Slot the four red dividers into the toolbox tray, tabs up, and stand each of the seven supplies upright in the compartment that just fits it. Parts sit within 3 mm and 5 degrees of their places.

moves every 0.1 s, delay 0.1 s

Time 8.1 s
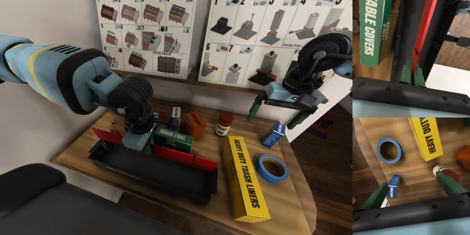C544 R578573319500600500404500529110e618522253 L478591300499600501472500404004e403516304

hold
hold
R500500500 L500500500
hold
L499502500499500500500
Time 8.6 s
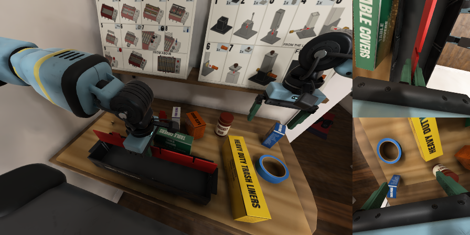C544 R578573319500600500404500529110e618522253 L478592300500600501472501404004e403517305

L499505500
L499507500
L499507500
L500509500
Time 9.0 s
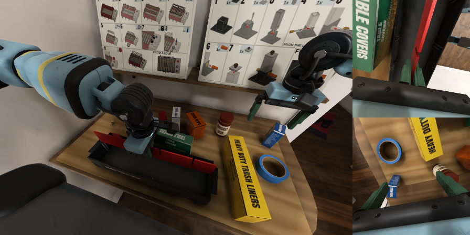C544 R578573319500600500404500529110e618522253 L477594300500600500472500404004e403518305

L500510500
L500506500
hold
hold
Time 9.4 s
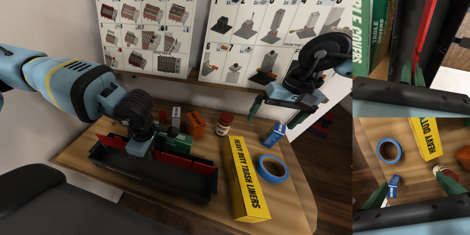C544 R578573319500600500404500529110e618522253 L477598300500600500472500404004e404520306

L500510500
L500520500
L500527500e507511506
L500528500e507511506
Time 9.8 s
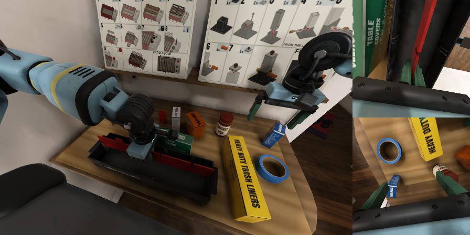C544 R578573319500600500404500529110e618522253 L477602300500600500472500404004e405522307

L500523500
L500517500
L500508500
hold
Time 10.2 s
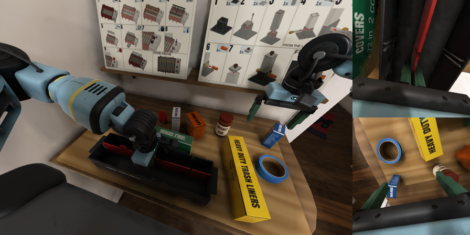C544 R578573319500600500404500529110e618522253 L477613300500600500472500404003e407527310

hold
hold
L500503500499500500512
hold
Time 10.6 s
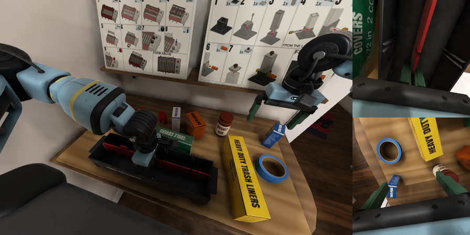C544 R578573319500600500404500529110e618522253 L477613300500600500472500404004e407527310

L500502500500500500500
hold
L500490500
L500474500
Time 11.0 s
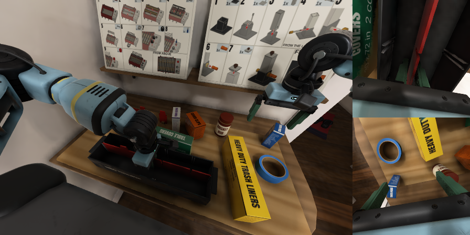C544 R578573319500600500404500529110e618522253 L477613300499600499472499404016e407528310

L500459500
L500450500e491473488
L498452505e490475487
L496460514e488485489
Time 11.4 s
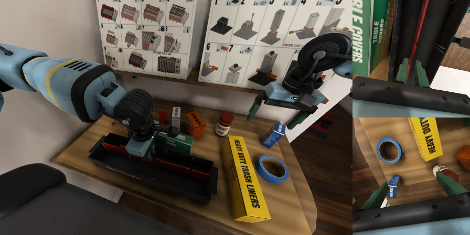C544 R578573319500600500404500529110e618522253 L477595300500600500472500404016e404520306

L491475529500500500508e486495491
L486489545
L483498554
L482500558
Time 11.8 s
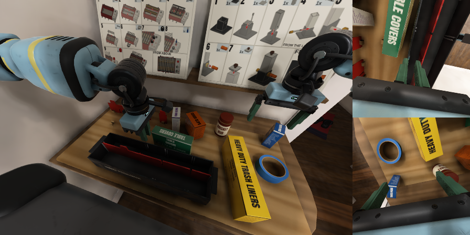C544 R578573319500600500404500529110e618522253 L473585315500600500472500404016e398517302

L481500559e498506501
L481501559
L481501559
L482501559
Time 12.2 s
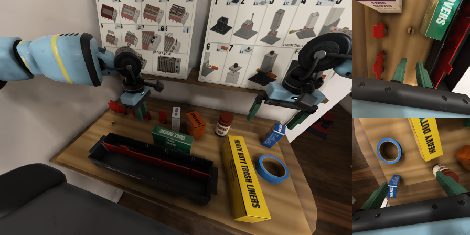C544 R578573319500600500404500529110e618522253 L464585340500600499472499404024e396520302

L483502556
L484505552
L488510540
L493517523e510507506
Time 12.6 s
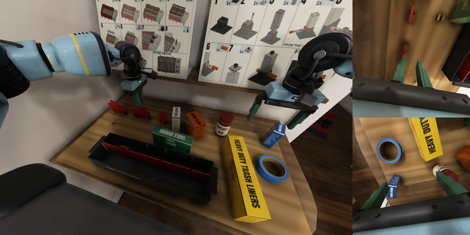C544 R578573319500600500404500529110e618522253 L456586363500600499472499404024e402524307

L497518510
hold
L501502501
hold
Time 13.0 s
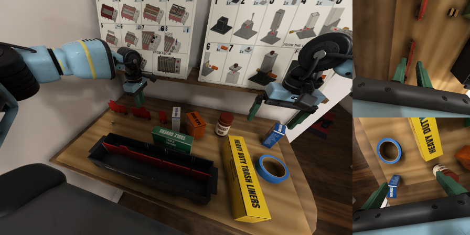C544 R578573319500600500404500529110e618522253 L455592367500600500472500404024e405527309

hold
L500505499
L501510499
L501514500501500500500
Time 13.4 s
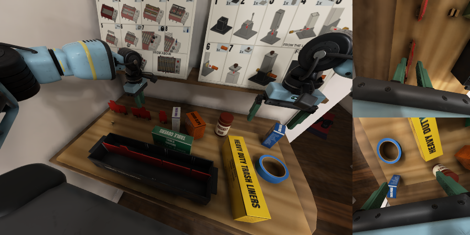C544 R578573319500600500404500529110e618522253 L455593367500600500472500404024e405527309

L501515500
L499515500
L500513500500500500476
L500508500
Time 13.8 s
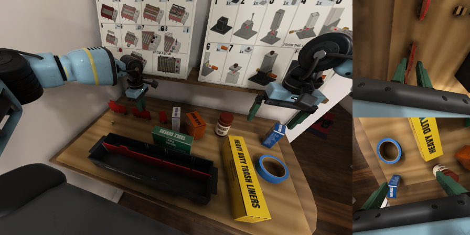C544 R578573319500600500404500529110e618522253 L455599367500600501472501404024e405530309

hold
L500500500
L500498500
L500489500
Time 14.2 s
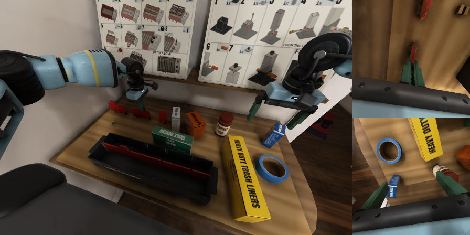C544 R578573319500600500404500529110e618522253 L455601367500600501472501404003e405531309

L500478500
L500466500
L500457500e501481496
L500450500e503478496
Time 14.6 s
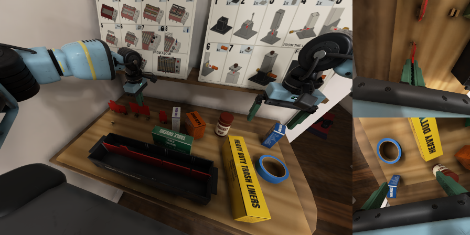C544 R578573319500600500404500529110e618522253 L455589367500600501472501404003e405528308

L501451498500502500500e503478495
L505460487500508500500
L510471474499515501500
L515482460499523501500
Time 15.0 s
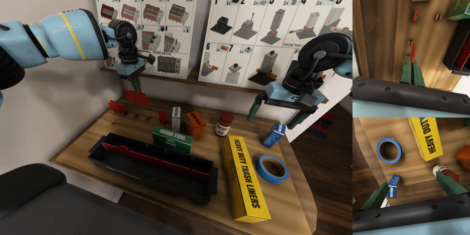C544 R578573319500600500404500529110e618522253 L457571363500600501464501407003e404518306

L519489450500529500500
L520494446500532500500
L522496444499533500500e493494494
L522497444499533500500e497492495
